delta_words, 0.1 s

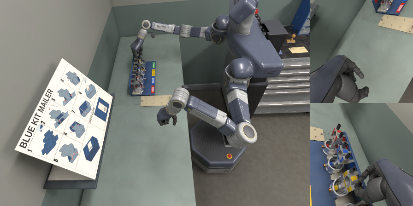R -207 915 1233, -3 100 -3, -72 -5 -69, 5, tips 15 33 125, 16 62 125, 6 44 68, -10 41 61, -22 41 55. L 3 833 557, 24 96 -11, 87 -26 -43, 12, tips 15 -27 124, 15 -65 125, 7 -43 74, -10 -40 66, -22 -39 60. Base. Camera 1074, -7 77 64, 100 9 0

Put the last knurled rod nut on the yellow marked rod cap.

R right 0 open 1t491500500i508500500m500500503r500500501l500500500 L right 0 close 1t500500500i499500500m500500500r500500500l500500500 B500500500
